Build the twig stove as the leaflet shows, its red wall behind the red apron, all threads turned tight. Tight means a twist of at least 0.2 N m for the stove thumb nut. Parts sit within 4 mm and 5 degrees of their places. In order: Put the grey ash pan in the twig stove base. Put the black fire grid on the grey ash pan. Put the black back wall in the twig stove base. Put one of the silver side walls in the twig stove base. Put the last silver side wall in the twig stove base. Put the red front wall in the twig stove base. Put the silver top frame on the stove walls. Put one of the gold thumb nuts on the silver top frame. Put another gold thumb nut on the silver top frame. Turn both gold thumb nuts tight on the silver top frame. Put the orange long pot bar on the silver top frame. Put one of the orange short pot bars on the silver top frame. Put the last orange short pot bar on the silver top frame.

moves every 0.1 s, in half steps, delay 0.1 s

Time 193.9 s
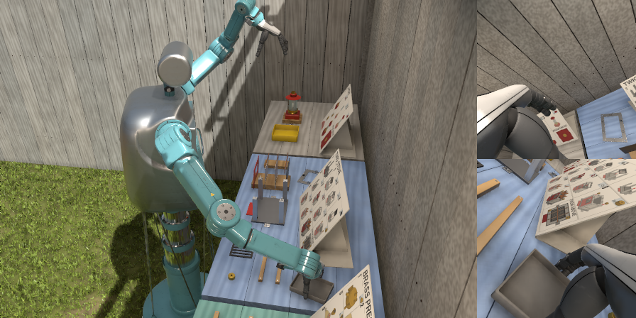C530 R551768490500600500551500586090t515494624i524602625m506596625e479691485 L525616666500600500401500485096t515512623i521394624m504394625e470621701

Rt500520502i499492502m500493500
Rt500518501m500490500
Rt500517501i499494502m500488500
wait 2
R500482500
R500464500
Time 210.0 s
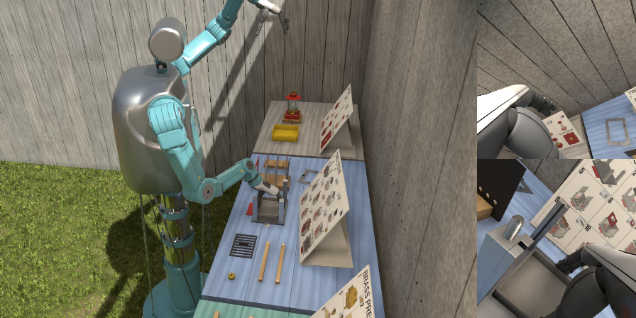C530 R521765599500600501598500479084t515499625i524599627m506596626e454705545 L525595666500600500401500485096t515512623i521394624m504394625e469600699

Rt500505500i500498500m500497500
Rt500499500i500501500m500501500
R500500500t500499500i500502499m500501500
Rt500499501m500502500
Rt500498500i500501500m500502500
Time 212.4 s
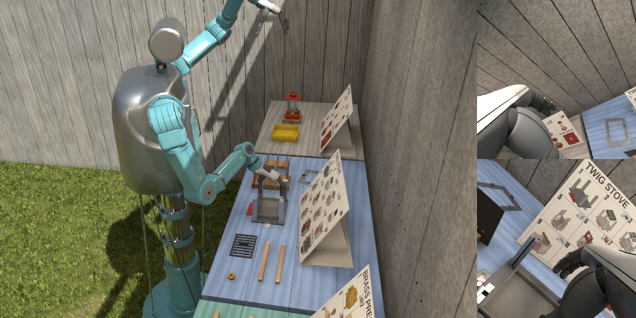C530 R521741599501600502598500479070t515506625i524590625m506592625e456705543 L525595666500600500401500485096t515512623i521394624m504394625e469600699

R496416493498494500500t500513500i500488500m500488500
R491440479498482500500t500512500i500488500m500488500e514498472
R484468465500472500500t500509500i500488500m500488500e505502441
R478492456500464500500t500509500i500488500m500488500
R475510454500462500500t500506500i500496500
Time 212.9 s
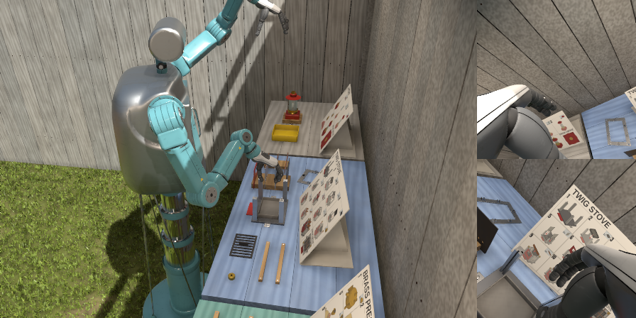C530 R518727593501600502600500498035t515522625i524571626m506573625e457705533 L525595666500600500401500485096t515512623i521394624m504394625e469600699

R478518456500462500500t500504499i500497499m500497499
R478518456500464500500t500501500i500497500m500498500
R477518454498464500500t500501500i500499500m500499500
R477520454499464502500t501507498i500497499m500496499
R478520456500462502500t500502500i500498500m500498500
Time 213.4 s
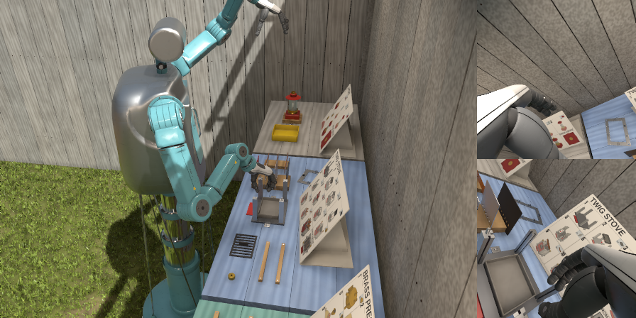C530 R512732581500600501595500532025t515527624i524567625m506567625e452702511 L525595666500600500401500485096t515512623i521394624m504394625e469600699

R475520454500462500500t500503500m500499500
R477518454500464500500t500508498i499496499m500497499
R477518454500464500500t500501500i500499500m500499500
R478518456500464500500t500505499i500497500m500497500
R478518456500462500500t499495502i501502501m500501501
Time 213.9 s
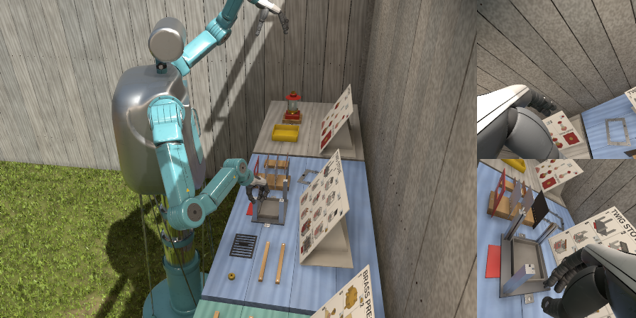C530 R505737569500600500578499563017t515533623i524564625m506564625e450690490 L525595666500600500401500485096t515512623i521394624m504394625e469600699

R477520454500462502500
R477520454500464502500
R477520454500464500500t500498500
R477520454500462500500
R478518456500462500500
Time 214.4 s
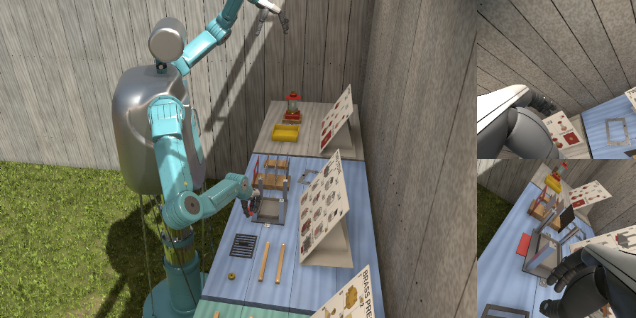C530 R498742556500600500551500586022t515528625i524565625m506565625e452674475 L525595666500600500401500485096t515512623i521394624m504394625e469600699

R478520456500464500500
R477526454500464502500
R478534456500464502500
R485552469500474500500
R492568481500484500500
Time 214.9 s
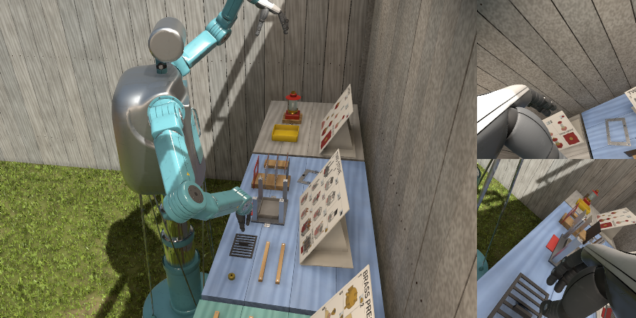C530 R493751545500600500523500597022t515528624i524565625m506565625e455666471 L525595666500600500401500485096t515512623i521394624m504394625e469600699

R494562493
R498546499
R498526500
hold
hold
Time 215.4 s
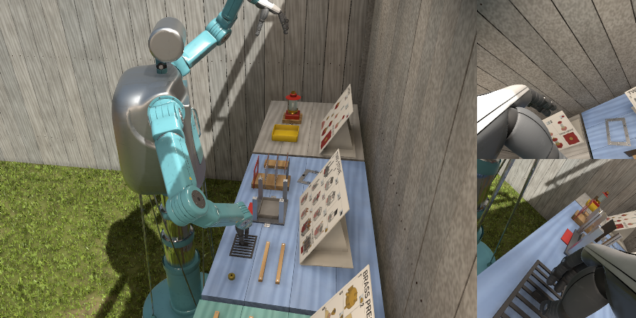C530 R492762544500600501520500598022t515528624i524565625m506565625e455671475 L525595666500600500401500485096t515512623i521394624m504394625e469600699

hold
R500502500
R500508502498498499500
R500510502
R502512500
R500512498
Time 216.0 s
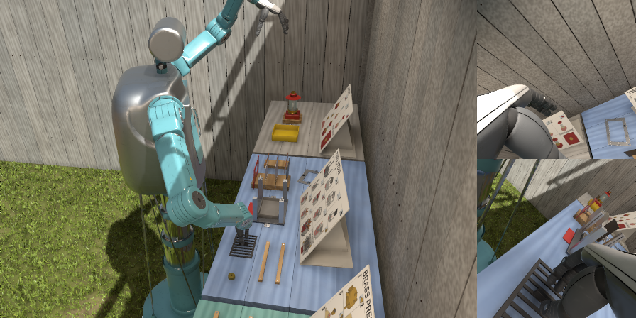C530 R492764545500600499519501598022t515528624i524565625m506565625e455673475 L525595666500600500401500485096t515512623i521394624m504394625e469600699

R500512500
R500512500
R500512500
R500510500
R500506500
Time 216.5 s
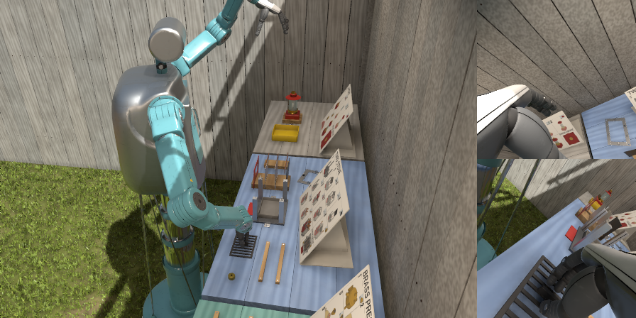C530 R492767545500600499519501598022t515528624i524565625m506565625e455675477 L525595666500600500401500485096t515512623i521394624m504394625e469600699

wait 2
Rt500503500i500498500m500498500
Rt500506500i500495500m500495500
Ri500495500m500495500
Rt500505500i500494500m500495500
Rt500505500i500494500m500495500
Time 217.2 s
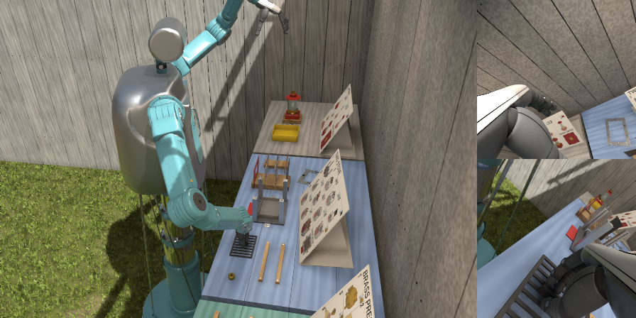C530 R492767545500600499519501598012t515533624i524561626m506561625e455675477 L525595666500600500401500485096t515512623i521394624m504394625e469600699

Rt500505500i500494500m500495500
Rt500505500i499494500m500495500
Rt500505500i499497500m500495500
Rt500502499i499497499m500499499
Rt501508497i499495498m500497498
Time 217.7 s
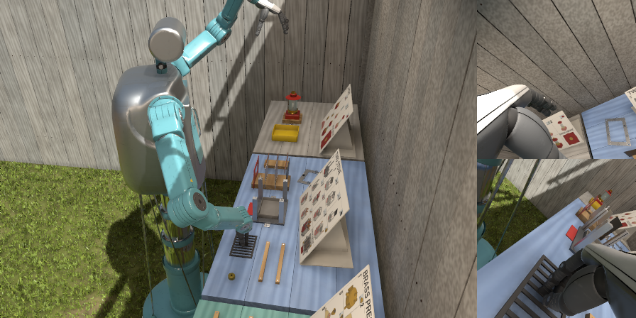C530 R492767545500600500519500598002t515538625i524555626m507555626e455675477 L525595666500600500401500485096t515512623i521394624m504394625e469600699

Rt502513495i499493497m499495497
Rt502515494i498492497m499494497
Rm499493497
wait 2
R500474500
R500448502
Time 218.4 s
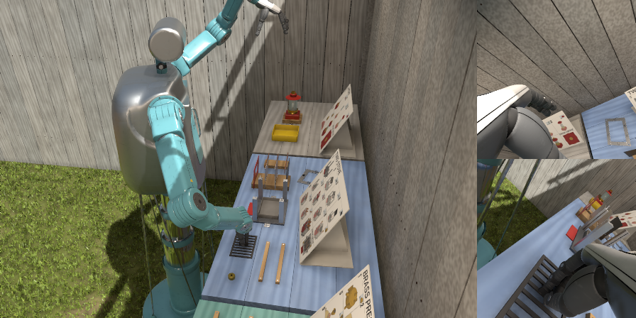C530 R492767545500600499519501598000t515539624i524554626m506554625e455674476 L525595666500600500401500485096t515512623i521394624m504394625e469600699

R503426503
R504416509
R511414522
R519418537
R529428555
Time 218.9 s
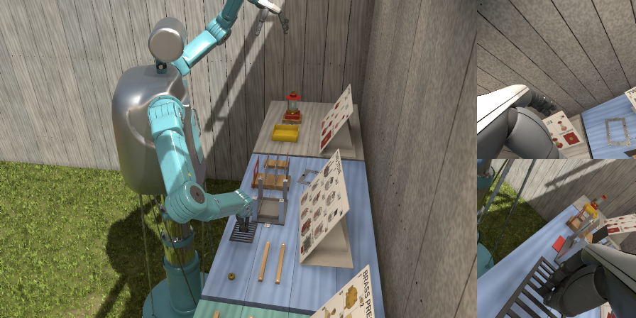C530 R494746548500600499519501598000t515539624i524554626m506554625e457665471 L525595666500600500401500485096t515512623i521394624m504394625e469600699

R537436572
R542444583
R545450586502500500500
R545454588
R545454588
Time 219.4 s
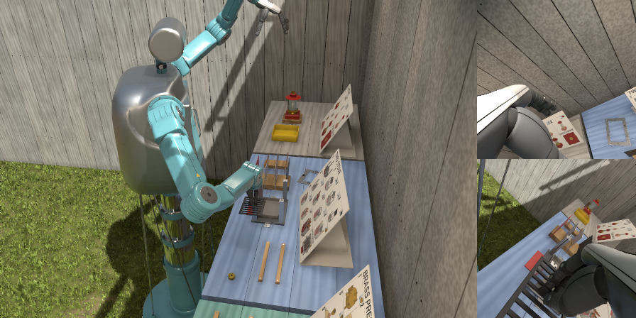C530 R505731568500600500519500598000t515539624i524554626m506554625e469675484 L525595666500600500401500485096t515512623i521394624m504394625e469600698

R545454588t501514496
R545456586
R544462584
R541470579
R533492562
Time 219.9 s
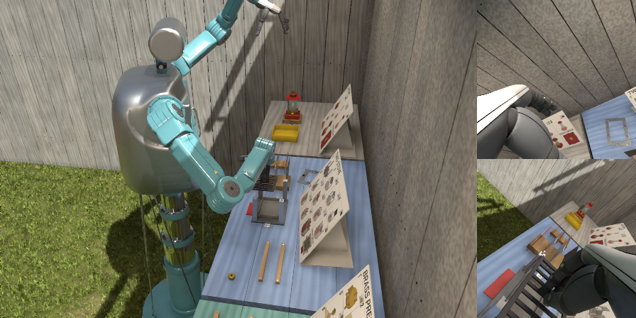C530 R517720591500600500519500598000t515539625i524554626m506555626e485680505 L525595666500600500401500485096t515512623i521394624m504394625e469600698

R522516542
R512534524
R507540513
R503542505
R500544502
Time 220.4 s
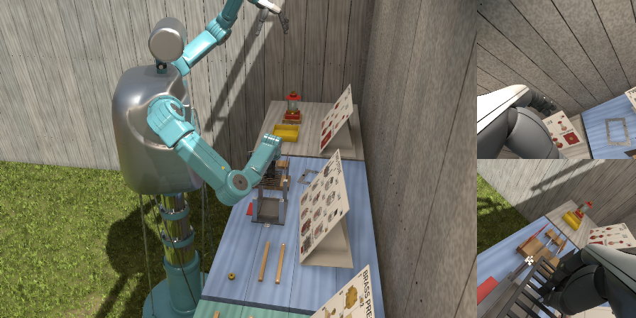C530 R522726600500600500519500598000t515539625i524554626m506555626e486683513 L525595666500600500401500485096t515512623i521394624m504394625e469600698

R500542500
R500536500
R500522500
hold
hold
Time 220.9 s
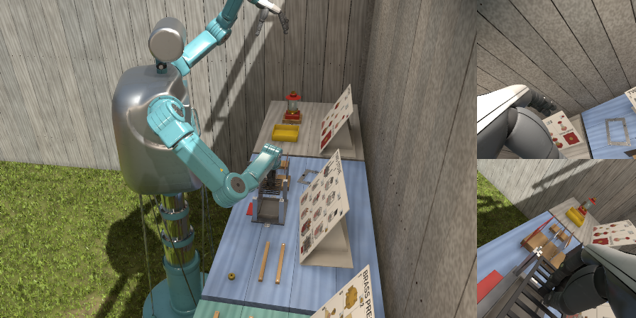C530 R522735600500600500519500598000t515539625i524554626m506555626e484686514 L525595666500600500401500485096t515512623i521394624m504394625e469600699

hold
R499508496506502499500
R497522495512504497500
R497546497
R500566498
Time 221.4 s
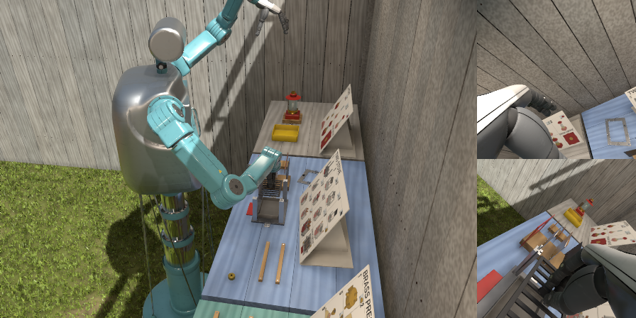C530 R522738599501600505520495598000t515539625i524554626m506555626e481688512 L525595666500600500401500485096t515512623i521394624m504394625e469600699

R500576500
R500570500
R498554500
R500538500
R500528500
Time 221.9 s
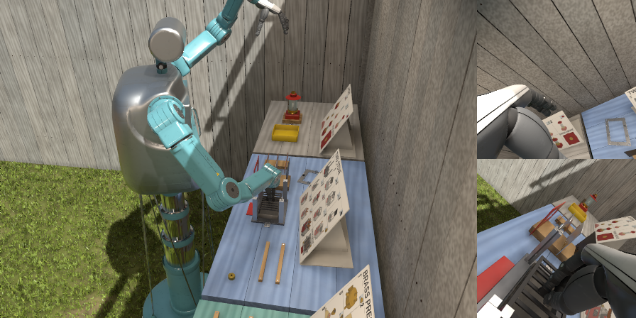C530 R522756599501600505520495598000t515539625i524554626m506555626e478692517 L525595666500600500401500485096t515512623i521394624m504394625e469600699

R500522500
R500514500
Rt500510496i499494498m500495497
R500500500t500504499i500498499m500498499
Rt500499500i500501500m500501500
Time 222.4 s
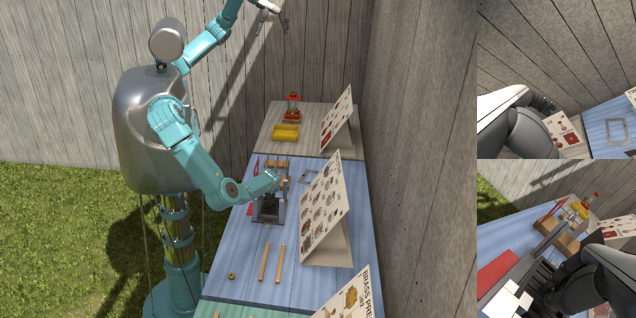C530 R522760599501600505520495598001t514539625i524554626m506555625e477692518 L525595666500600500401500485096t515512623i521394624m504394625e469600699

Rt500499500m500501500
Rt500498500i499502500m500502500
Rt500498500i500503500m500502500
Rt500495500i500506500m500505500
Rt501492500i500508500m500507500
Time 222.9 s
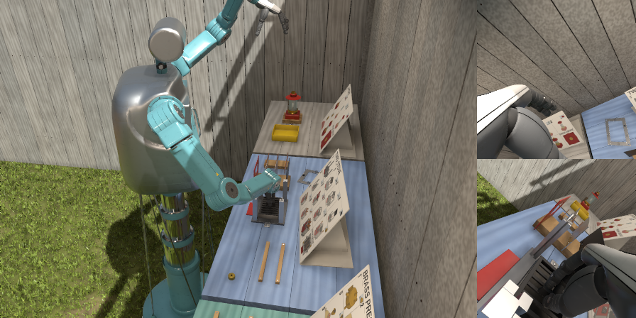C530 R522760599502600505520495598008t514535625i524559626m506559626e477692518 L525595666500600500401500485096t515512623i521394624m504394625e469600699

Rt501494500
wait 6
Li501500500
Li502500500m501500500
Li502500500m502500500
hold
hold
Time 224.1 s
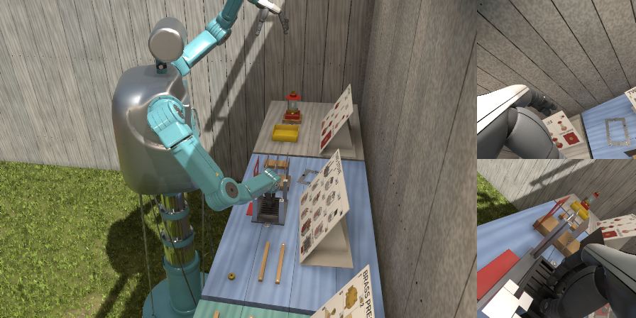C530 R522760599502600505520495598020t515529625i523565626m506564626e477692518 L525595666500600500401500485096t515512623i523394624m506394625e469600699

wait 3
R500476500 L503520497500502500500t500495501i501509501m500506500e494508512
R500450500 L507542494t500490501i501514501m500511500e489516523
R500432500 L509560494500504498500t500488501i500513500m500512500e483520533
R500422500 L508568492500506498500t500487500i500511500m500512500e478520536
R502416500 L510576491500506498500t500488500i500512500m500512500e479524534
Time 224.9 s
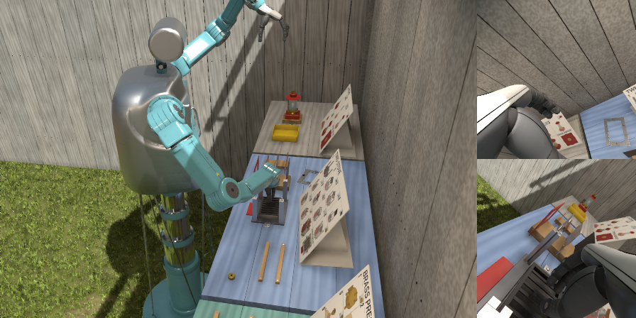C530 R521749599502600505520495598020t515529625i523565626m506564626e479689514 L527605665501600500401501487078t515501624i524409625m506406625e465604705

R501416498502500501500e522474479 L512582489498506500500t500488500i500513500m500512500e488536527
R508420490 L512586489498506500500t500488500i500512500m500512500
R518428479506502501500 L512584491500506498500t500489500i500512500m500512500
R538458458514508497500 L512584491500508498500t500490500i500512500m500512500
R555492436519510496500 L512584489500508498500t500491500i500507500m500512500
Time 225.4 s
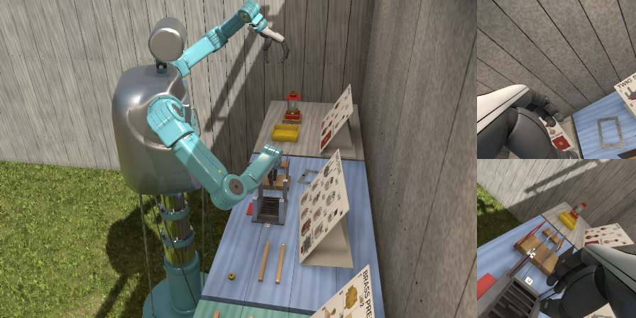C530 R524728596502600509522491597020t515529625i523565626m506564626e482683506 L530627662502600500400502493041t515483624i524429625m506425625e464615711

R566514423521512495500 L512584489500506498500t500490500i500505500m500507500
R568522423521512495500 L514584489500506498500t500491500i500503500m500505500
R563528426521512493500 L512586491500506498500t500496500m500503500
R558530433519512494500 L512586491500506498500t500497499i500503499m500502499
R544532449513510495500 L512584489500506498500t501488496i499507498m500507497
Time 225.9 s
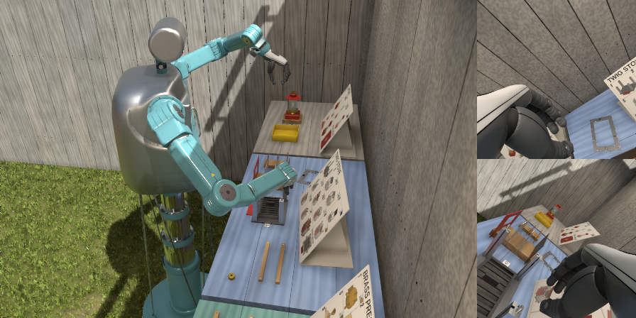C530 R541732577509596527531471590020t515529625i523565626m506564626e476683498 L533650659504600500400504499020t515471625i524436625m506436625e463627714

R528530469508506498500 L512584489500506498500t500497500i500501500m500501500
R513518487504502499500 L512584491500506498500t500492498i499503499m500504499
L512586491500506498500t499505502i500496501m500497502
L512586489500508498500
R498500500 L512584489500508498500
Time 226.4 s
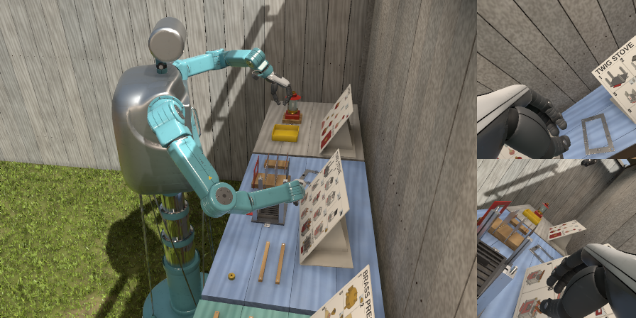C530 R547737572512594533534465587020t515529625i523565626m506564626e475685499 L537673656505600499400505505012t515465623i523439625m506438625e463639714

L512584489500506498500e499534496
L512584491500506498500
L512584491500506498500t500501500
L510586490500506498500
L510586490500506498500
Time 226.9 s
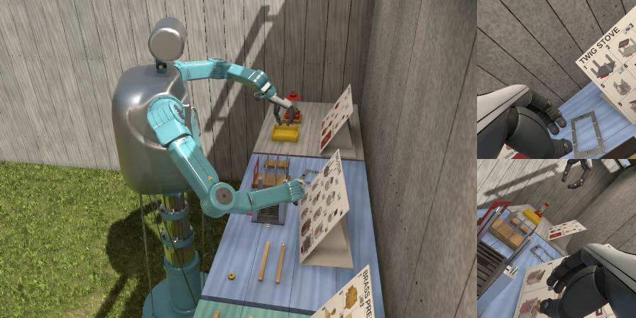C530 R546737572512594532534465588020t515529625i523565626m506564626e475685499 L540696653506600499401506511018t515469624i523437625m506437626e464649711

L512584489501506498500
L512584491501506498500e504536483
L512584489500506498500e504534481
L510582491499506496500e503536479
L508580492500506498500
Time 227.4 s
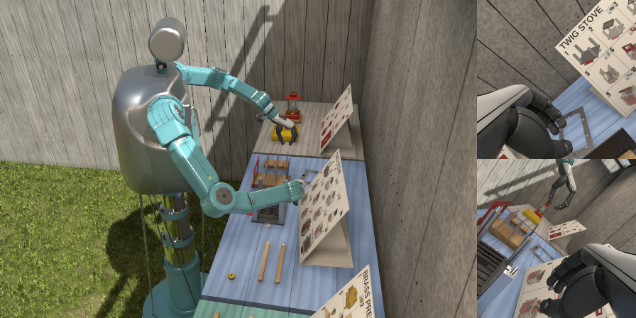C530 R547737571512594532534466588020t515529625i523565626m506564626e475684499 L543719651507600499402507517018t515470624i523437625m506437626e465659706

L507578494
L505574497500502498500
L501566498
R500500500 L500556500
L500546500
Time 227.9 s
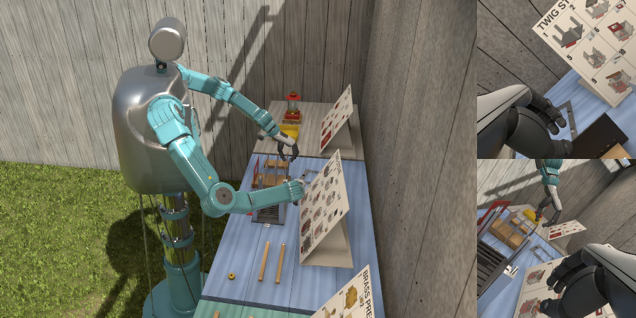C530 R546737572512594532534466588020t515529625i523565626m506564626e475685499 L545738649508600498402509519018t515470624i523437625m506437626e465669700

L500536500
L500520500
hold
R500500500
hold
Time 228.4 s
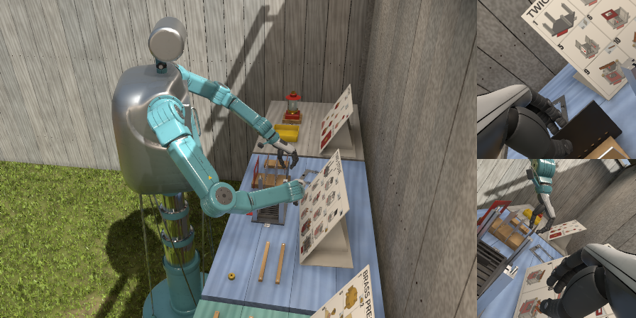C530 R547737571512594532534465588020t515529625i523565626m506564626e475685499 L545745649509600498402509519018t515470624i523437625m506437626e464671698

hold
L502500501
Lt500497500i500502500m500504500
Lt500495500i500504500m500506500
Lt500495500i500505500m500506499
Lt500495500i500505500m500506499
Lt500495500i500505500m500505500
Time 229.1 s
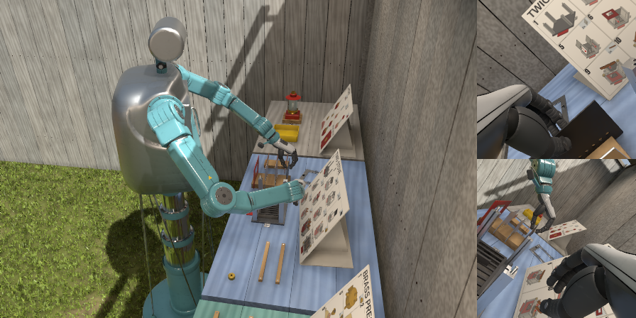C530 R547737571512594532534465588020t515529625i523565626m506564626e475685499 L545745650509600498402509519007t515464625i524441625m506443625e464671698

Lt500495500i500505500m500504500
Lt500495500i500505500m500505500
Lt500499500i500504500m500501500
Lt502485494i499507497m500507496
L500502502t504469484i497513493m499514491
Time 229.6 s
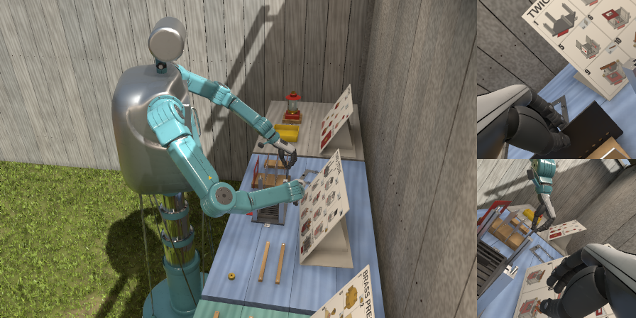C530 R547737571512594532534465588020t515529625i523565626m506564626e475685499 L545744650509600498402509519000t515460625i524447626m506447625e464671698

Lt506460475i495518490m498519487
L500500500t506462477
Li494519490m499520487
hold
Lm498520488
L500496498
L500474500
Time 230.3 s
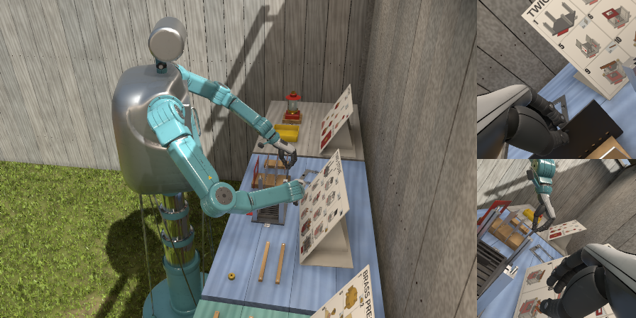C530 R547737571512594532534466588020t515529625i523565626m506564626e475685499 L545745650509600498402509519000t516458624i525448625m506448625e464671698

L500446500e507468521
L500424500
L501414496
L499410486
L495414470
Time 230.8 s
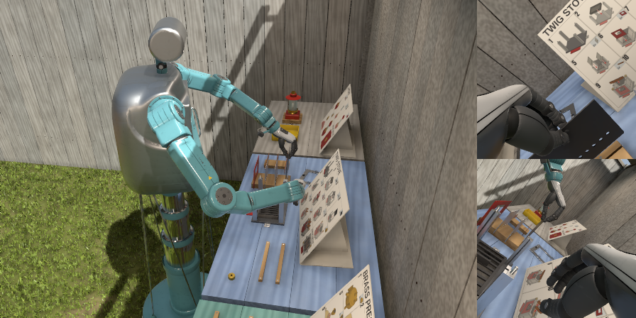C530 R547737572512594532534465588020t515529625i523565626m506564626e475685499 L545726648509600498402509519000t516458624i525448625m506448625e466662704

L490422449
L490430428e532476478
L486444413
L484456403
L483460399
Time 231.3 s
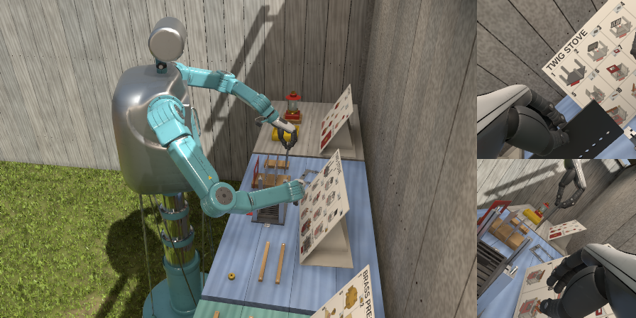C530 R547737571512594532534466588020t515529625i523565626m506564626e475685499 L541709629509600498402509519000t516458624i525448625m506448625e474658697

L483460399e545492436
L483460399e543488430
L482466404e539490427
L485482417
L487504435
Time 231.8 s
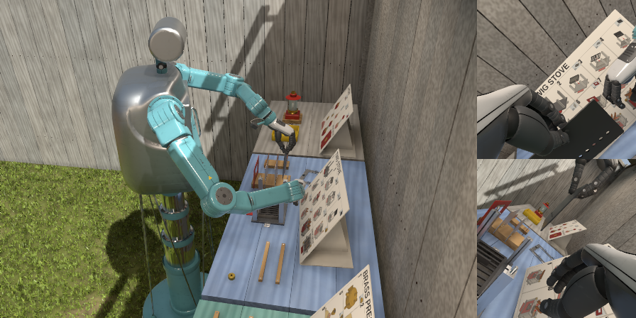C530 R547737571512594532534466588020t515529625i523565626m506564626e475685499 L537700603509600498402509519000t516458624i525448625m506448625e484656679

L492522457
L495534477
L497540488
L499544494
L500542498
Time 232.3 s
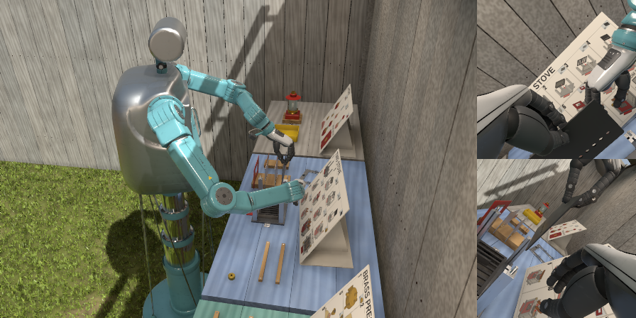C530 R547737571512594532534466588020t515529625i523565626m506564626e475685499 L535710597508600498402509519000t516458624i525448625m506448625e483662672

L500536502
L500520500
L498508500
hold
hold
